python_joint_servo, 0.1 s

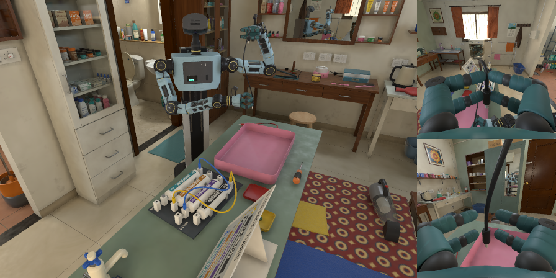R joints 30 -6 -58 89 46 -16 71, 433 287 266, 34 94 8, 94 -34 -5, 24, tips 19 -20 109, 19 20 109, -19 20 110, -19 -20 109. L joints 0 78 68 133 110 -61 107, 353 250 614, 81 -58 -4, -58 -81 0, 1, tips 19 10 109, 19 -8 108, -19 -11 108, -19 13 108. Torso joints 710. Base. Camera 1709 -232 764, -86 16 -49, 19 98 -1
right.servo_j([0.520, -0.112, -1.018, 1.559, 0.808, -0.279, 1.238])
right.gripper.move(0.024)
right.move_thumb(0.019, -0.020, 0.109)
right.move_index(0.019, 0.020, 0.109)
right.move_middle(-0.019, 0.020, 0.110)
right.move_ring(-0.019, -0.020, 0.109)
left.servo_j([0.003, 1.357, 1.182, 2.319, 1.927, -1.058, 1.873])
left.gripper.move(0.001)
left.move_thumb(0.019, 0.010, 0.109)
left.move_index(0.019, -0.008, 0.108)
left.move_middle(-0.019, -0.011, 0.108)
left.move_ring(-0.019, 0.013, 0.108)
torso.move(0.710)
base.move(0.000, 0.000, 0.000)

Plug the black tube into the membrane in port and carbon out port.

right.servo_j([0.522, -0.111, -1.018, 1.559, 0.810, -0.279, 1.238])
right.gripper.move(0.017)
right.move_thumb(0.019, -0.015, 0.109)
right.move_index(0.019, 0.015, 0.109)
right.move_middle(-0.019, 0.014, 0.110)
right.move_ring(-0.019, -0.015, 0.110)
left.gripper.move(0.000)
left.move_thumb(0.019, 0.004, 0.105)
left.move_index(0.019, 0.000, 0.102)
left.move_middle(-0.019, -0.004, 0.103)
left.move_ring(-0.019, 0.004, 0.102)
